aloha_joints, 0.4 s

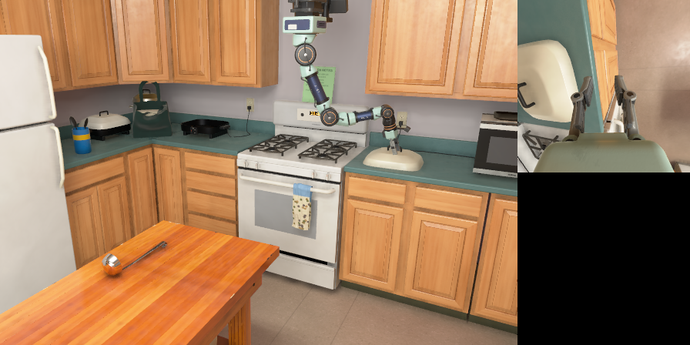R joints 58 17 85 6 -83 -151, 295 -431 1073, 26 -23 -94, -97 -8 -25, 36. Torso joints 548. Base. Camera -1973 -1185 1661, 76 58 -30, 60 -80 0
[1.016, 0.302, 1.484, 0.100, -1.449, -2.635, 0.38, 0.548, 0.000, 0.000, 0.000]

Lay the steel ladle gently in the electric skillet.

[1.016, 0.299, 1.487, 0.099, -1.448, -2.635, 0.38, 0.548, -0.101, 0.024, -0.220]
